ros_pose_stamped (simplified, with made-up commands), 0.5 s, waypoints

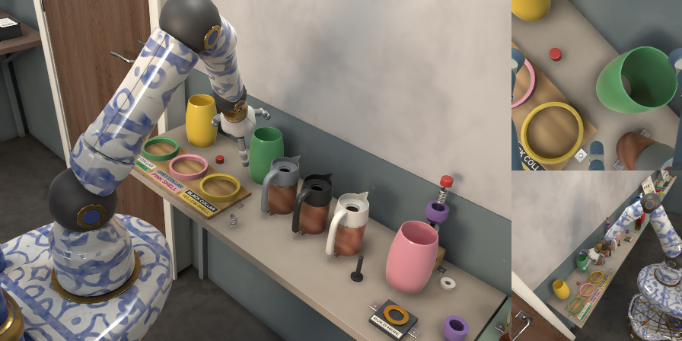R 615 100 161, 57 29 -77, 27 -95 -15, 142, tips 0 -82 147, 71 41 147, -71 41 147. Base. Camera -305 -615 853, 67 48 -57, 61 -79 5
pose: {position: {x: 0.6149, y: 0.1004, z: 0.1615}, orientation: {x: -0.935, y: -0.105, z: -0.318, w: 0.118}}
gripper: {position: 0.1421}
thumb: {thumb_x: 0.0000, thumb_y: -0.0819, thumb_z: 0.1466}
index: {index_x: 0.0708, index_y: 0.0409, index_z: 0.1467}
middle: {middle_x: -0.0708, middle_y: 0.0409, middle_z: 0.1467}
base: {forward: 0.0000, left: 0.0000, turn_left: 0.000}

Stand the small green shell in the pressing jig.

pose: {position: {x: 0.6430, y: 0.0523, z: 0.1763}, orientation: {x: -0.912, y: 0.102, z: -0.361, w: 0.165}}
thumb: {thumb_x: 0.0000, thumb_y: -0.0818, thumb_z: 0.1467}
index: {index_x: 0.0707, index_y: 0.0408, index_z: 0.1468}
middle: {middle_x: -0.0707, middle_y: 0.0408, middle_z: 0.1468}
